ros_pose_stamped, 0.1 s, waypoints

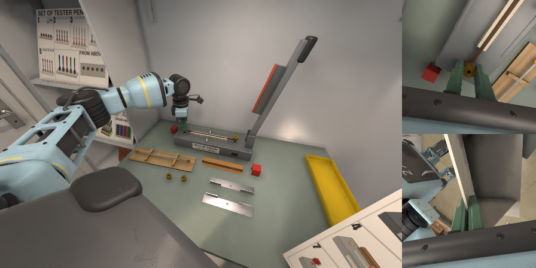R 353 -311 281, -41 28 -87, 72 -49 -50, 3. L 555 439 90, 2 -1 -100, -77 -63 -1, 19. Base. Head 37 39. Camera 174 51 483, 62 46 -63, 60 -80 0
right_pose: {position: {x: 0.3529, y: -0.3114, z: 0.2811}, orientation: {x: -0.854, y: -0.452, z: 0.121, w: 0.228}}
right_gripper: {position: 0.0027}
left_pose: {position: {x: 0.5553, y: 0.4388, z: 0.0896}, orientation: {x: 0.904, y: -0.427, z: 0.009, w: 0.001}}
left_gripper: {position: 0.0194}
base: {forward: 0.0000, left: 0.0000, turn_left: 0.000}
head: {pan: 0.641, tilt: 0.681}

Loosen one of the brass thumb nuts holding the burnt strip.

right_pose: {position: {x: 0.3521, y: -0.3117, z: 0.2813}, orientation: {x: -0.852, y: -0.456, z: 0.123, w: 0.229}}
right_gripper: {position: 0.0003}
left_pose: {position: {x: 0.5542, y: 0.4396, z: 0.0893}, orientation: {x: 0.902, y: -0.432, z: 0.007, w: 0.002}}
left_gripper: {position: 0.0293}
base: {forward: -0.0001, left: 0.0000, turn_left: 0.000}
head: {pan: 0.624, tilt: 0.672}
